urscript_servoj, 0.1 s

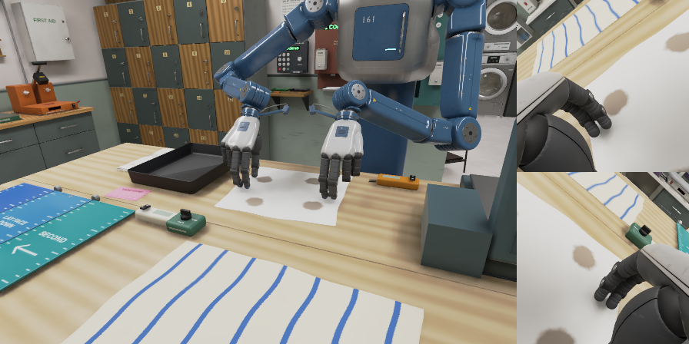R joints 21 56 -43 117 26 -63 49, 641 -311 26, 0 0 -100, 100 7 0, 66, tips 22 23 177, 34 110 178, 9 110 178, -14 57 94, -31 55 85. L joints 18 7 -47 109 -10 -93 50, 621 -42 28, -1 0 -100, -100 -7 1, 66, tips 21 -23 177, 34 -110 178, 9 -110 178, -14 -57 94, -30 -55 85. Torso joints 518. Camera 1476 151 417, -83 -42 -37, -44 90 -4
servoj([0.3586, 0.9765, -0.7579, 2.0376, 0.4607, -1.0952, 0.8492]) # right
rq_move(131) # right
set_thumb([0.022, 0.023, 0.177]) # right
set_index([0.034, 0.110, 0.178]) # right
set_middle([0.009, 0.110, 0.178]) # right
set_ring([-0.014, 0.057, 0.094]) # right
set_little([-0.031, 0.055, 0.085]) # right
servoj([0.3198, 0.1262, -0.8125, 1.9045, -0.1792, -1.6242, 0.8647]) # left
rq_move(132) # left
set_thumb([0.021, -0.023, 0.177]) # left
set_index([0.034, -0.110, 0.178]) # left
set_middle([0.009, -0.110, 0.178]) # left
set_ring([-0.014, -0.057, 0.094]) # left
set_little([-0.030, -0.055, 0.085]) # left
set_torso([0.518])

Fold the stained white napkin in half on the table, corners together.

servoj([0.3562, 0.9727, -0.7595, 2.0318, 0.4560, -1.0905, 0.8489]) # right
set_ring([-0.014, 0.057, 0.093]) # right
set_little([-0.030, 0.055, 0.085]) # right
servoj([0.3176, 0.1259, -0.8135, 1.8991, -0.1809, -1.6180, 0.8665]) # left
set_middle([0.009, -0.109, 0.178]) # left
set_ring([-0.015, -0.057, 0.093]) # left
